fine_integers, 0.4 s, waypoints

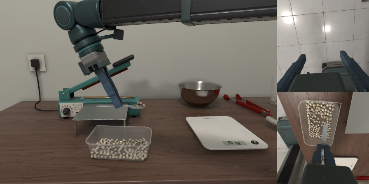R 580 -451 134, -42 6 -91, -14 -99 0, 6. L 794 170 112, 0 0 -100, 0 -100 0, 80. Camera 528 12 277, 0 -97 -24, -100 1 -2
58046,-45106,13379,-30338,2118,6711,599,79389,16956,11171,-31405,1,-14,8000

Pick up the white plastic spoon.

45667,-54345,13715,-31056,1962,7374,5,79387,16955,11136,-31409,2,-33,8000
